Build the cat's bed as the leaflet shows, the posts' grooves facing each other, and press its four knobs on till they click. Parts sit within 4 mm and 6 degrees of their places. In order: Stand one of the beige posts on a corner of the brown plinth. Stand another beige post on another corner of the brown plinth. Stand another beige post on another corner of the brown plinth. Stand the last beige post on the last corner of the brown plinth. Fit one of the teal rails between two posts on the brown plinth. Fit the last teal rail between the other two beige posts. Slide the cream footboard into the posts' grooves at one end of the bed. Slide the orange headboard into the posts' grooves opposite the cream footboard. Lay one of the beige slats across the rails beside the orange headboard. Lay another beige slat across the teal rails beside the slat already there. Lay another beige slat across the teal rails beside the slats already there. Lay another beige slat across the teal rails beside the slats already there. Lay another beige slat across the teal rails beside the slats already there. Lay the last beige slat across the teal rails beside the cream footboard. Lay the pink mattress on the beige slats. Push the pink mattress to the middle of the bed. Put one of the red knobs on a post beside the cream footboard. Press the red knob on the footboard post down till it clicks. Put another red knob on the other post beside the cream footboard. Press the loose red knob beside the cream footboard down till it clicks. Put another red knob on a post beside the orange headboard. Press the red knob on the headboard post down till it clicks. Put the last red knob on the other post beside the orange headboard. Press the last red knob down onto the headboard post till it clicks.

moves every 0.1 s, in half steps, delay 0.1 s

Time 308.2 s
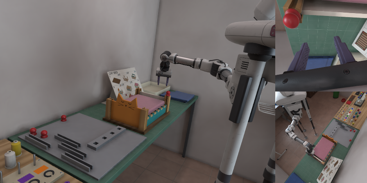C516 R554590619502594535400500505052e632542553

R492562506504472500500
R496540502503488501500
hold
hold
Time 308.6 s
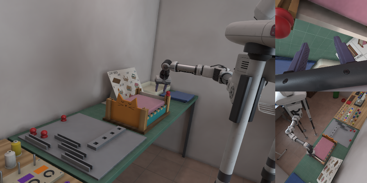C516 R553600620495592538401501485052e634547553

hold
hold
B500500501
B503502506
B507505517
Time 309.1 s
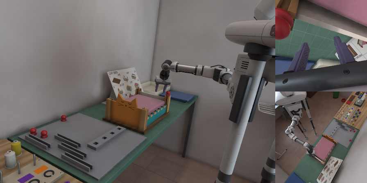C516 R551600620494592538401500485052e633547553

B513508530
B517511541
B521514551
B525517559
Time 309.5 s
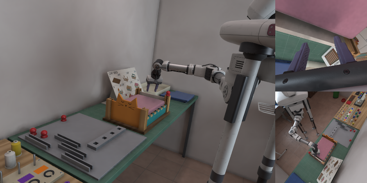C516 R526600613491592537403500475052e609547555

B528519566
B529521571
B530522574
B530522574
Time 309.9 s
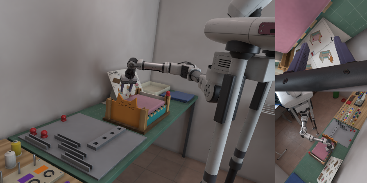C516 R473600591484592534410500456052e566547550

B530521573
B528520569
B526518563
B523516556
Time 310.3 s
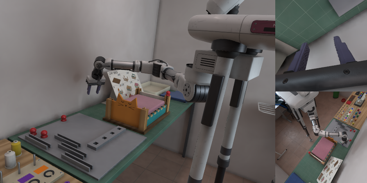C516 R419600552476592530423501436052e524547537

B519513547
B515510536
B510506524
B505503513
